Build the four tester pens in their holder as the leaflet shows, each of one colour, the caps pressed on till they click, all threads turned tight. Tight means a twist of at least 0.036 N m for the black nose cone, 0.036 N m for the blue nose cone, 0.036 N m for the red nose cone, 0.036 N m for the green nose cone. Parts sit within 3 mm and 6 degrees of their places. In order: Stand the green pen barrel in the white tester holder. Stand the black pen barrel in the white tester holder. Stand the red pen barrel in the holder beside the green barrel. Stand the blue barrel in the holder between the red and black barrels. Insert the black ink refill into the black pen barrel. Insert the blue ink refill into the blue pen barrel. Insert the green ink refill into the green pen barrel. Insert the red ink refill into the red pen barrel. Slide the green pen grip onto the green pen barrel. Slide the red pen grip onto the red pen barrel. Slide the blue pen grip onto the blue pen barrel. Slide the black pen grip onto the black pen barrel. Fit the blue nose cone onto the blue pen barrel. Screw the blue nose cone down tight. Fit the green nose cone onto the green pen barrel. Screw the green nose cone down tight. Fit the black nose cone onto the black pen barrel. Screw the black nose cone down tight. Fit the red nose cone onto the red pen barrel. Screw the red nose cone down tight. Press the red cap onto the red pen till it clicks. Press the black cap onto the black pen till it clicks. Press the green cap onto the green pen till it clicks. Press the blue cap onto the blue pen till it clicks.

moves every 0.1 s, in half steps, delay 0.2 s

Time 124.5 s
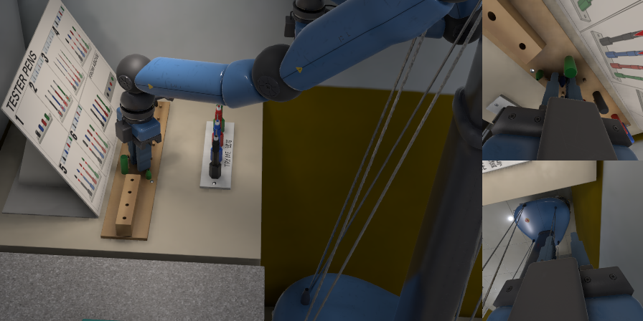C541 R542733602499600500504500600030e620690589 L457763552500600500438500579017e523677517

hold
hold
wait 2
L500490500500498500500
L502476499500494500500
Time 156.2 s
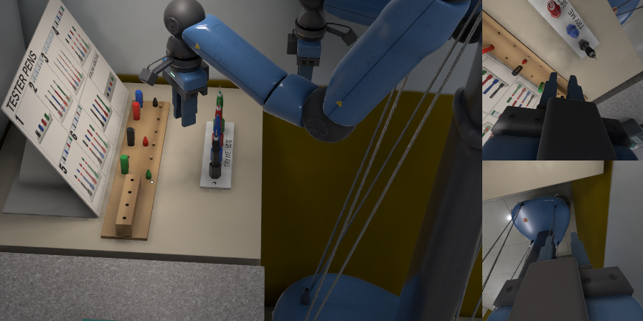C541 R545743603499600500504500600030e624688587 L475732548500600499559499420022e541690509

L455560477500440500500
R500500500 L474574488501440502500
L489574496501448502500
L498564501501460502500
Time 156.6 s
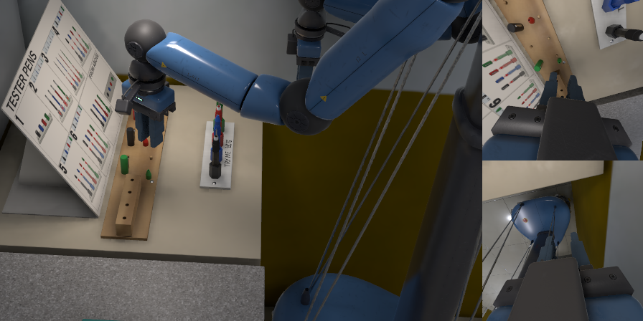C541 R545743603499600500504500600030e624688587 L462742542501600500588499452022e534687508

L501544502501474502500
L503528501500484500500
L502514499
hold
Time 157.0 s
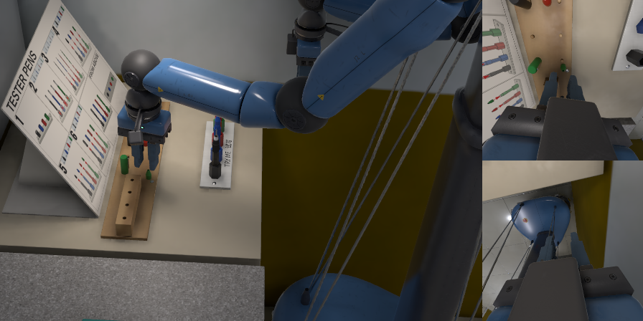C541 R545744603499600500504500600030e624688588 L462755542500600500597500477022e533686508

hold
hold
L501510502
L499522503
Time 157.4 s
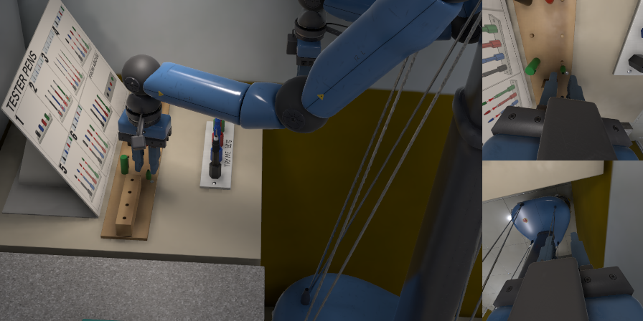C541 R545744603499600500504500600030e624688588 L462756541500600500598500479022e533686508

L498526501
L500526500
L500520500
L500512500
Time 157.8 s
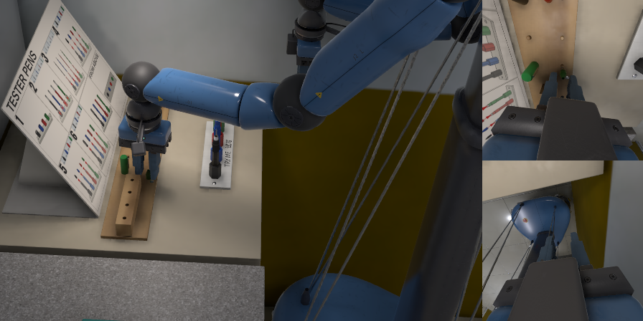C541 R545744603499600500504500600030e624688588 L462762542501600500598500479022e532685509

hold
L500500500
hold
hold
L500500500500500500478
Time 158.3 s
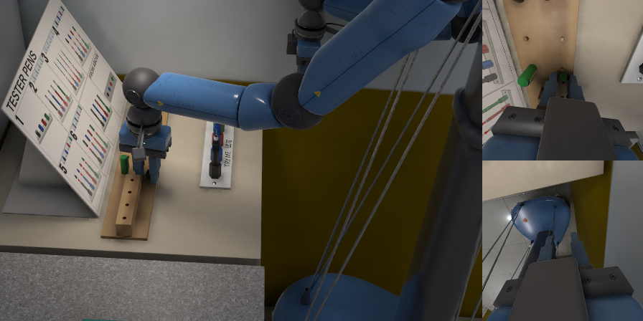C541 R545744603499600500504500600030e624688588 L462763542500600500598500479022e532685509

hold
hold
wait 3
L500490500500498500500
L501474502500494500500
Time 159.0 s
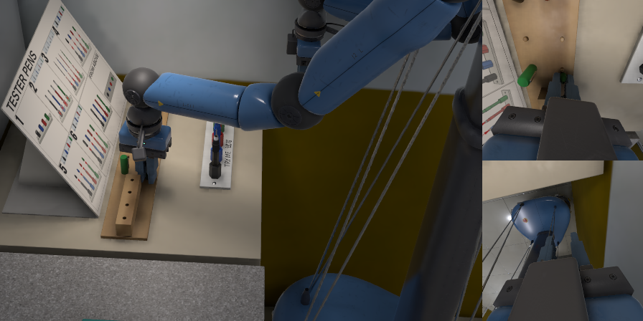C541 R545744603499600500504500600030e624688588 L462763542500600500598500479011e532685509

L508458507500486500500
L519442520500476500500
L535434539500462500500
L553434557500452500500
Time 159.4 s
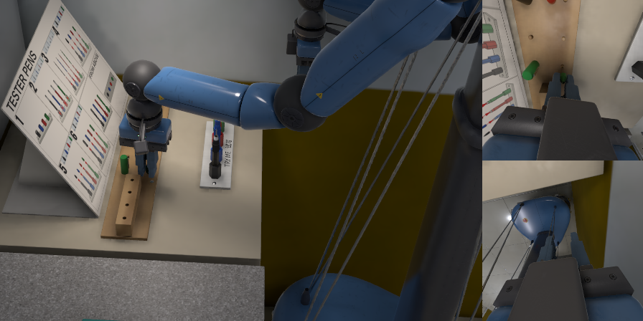C541 R545744603499600500504500600030e624688588 L463756543500600500599500487011e535687508

L565440568499444498500
L568444574499440498500
L568446574499440498500
L568446574499440498500
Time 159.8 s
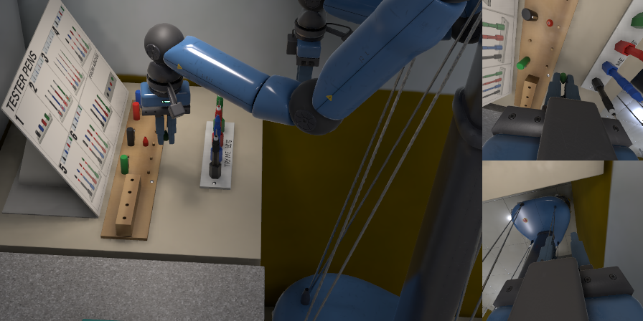C541 R545744603499600500504500600030e624688588 L475742556499600500597501525011e542689512

L569448575501440497500
L569448575501442497500
L563464569499450498500
L552490559499460498500
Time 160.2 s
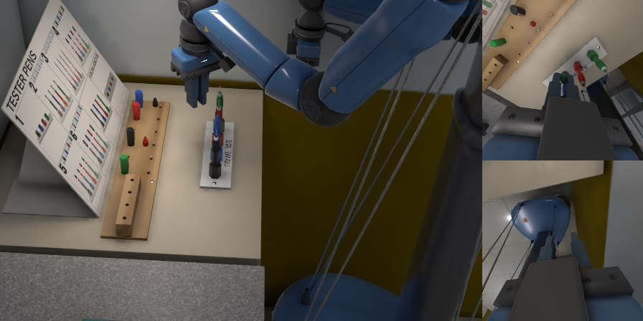C541 R545744603499600500504500600030e624688588 L490730572500600500575500566011e546688519

L535510539502472499500
L516520519502484499500
L504520504500492500500
hold
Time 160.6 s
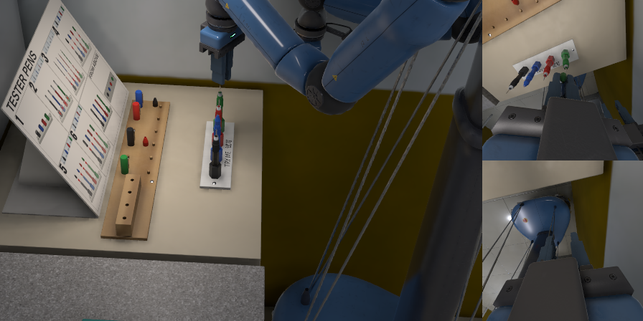C541 R545744603499600500504500600030e624688588 L499728583500600500555500584011e548688523

hold
hold
hold
L500502500
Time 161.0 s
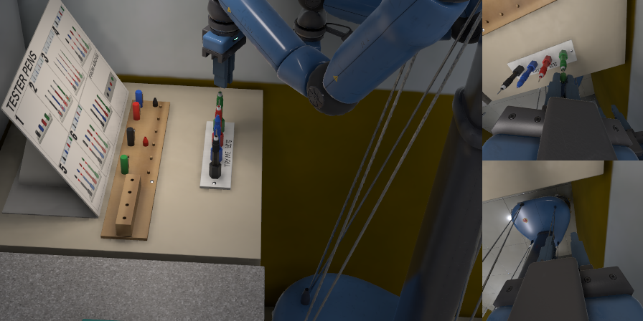C541 R545744603499600500504500600030e624688587 L500730584500600500553500585011e548688523

L500506500
L500512500
L500516500
L500518500
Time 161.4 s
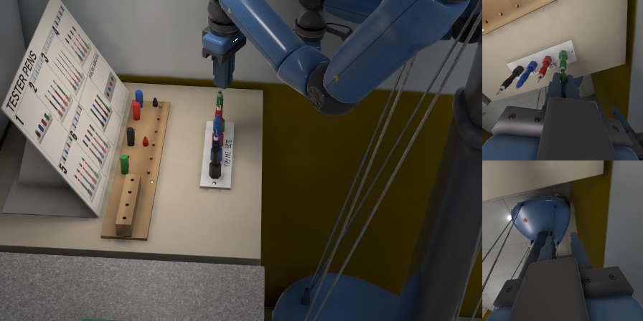C541 R545744603499600500504500600030e624688588 L500732584500600499553500585011e549688523

L500516500
L500510500
L502508499
L502508499
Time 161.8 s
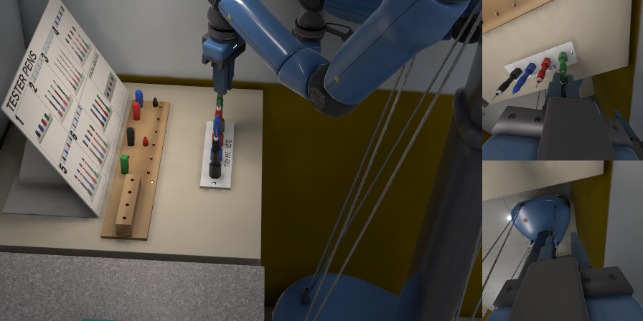C541 R545744603499600500504500600030e624688588 L499735584500600499553500585011e549688522

L500506500
hold
hold
L500500500
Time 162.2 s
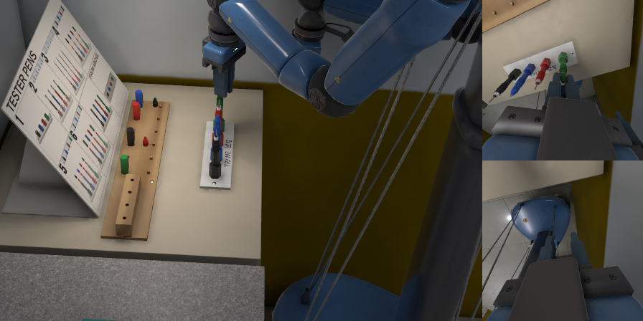C541 R545744603499600500504500600030e624688588 L500737584500600499553500585011e549688522

L500500500
L500500500500500500506
L500502500
L500504500500506500500
L498504496500544500500
L496502496500586500500
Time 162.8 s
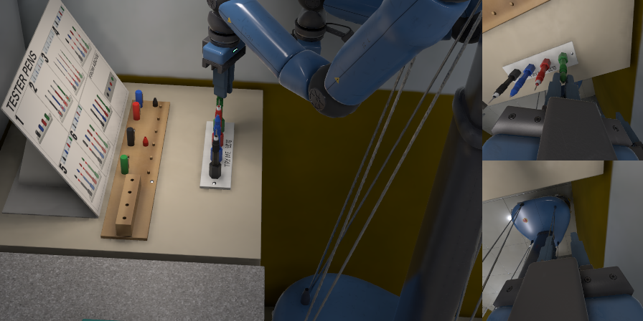C541 R545744603499600500504500600030e624688588 L500737584500600499554500584011e549688522

L496502496500602500500
L494502496500604500500
L493502499500604500500
L493502499500604500500
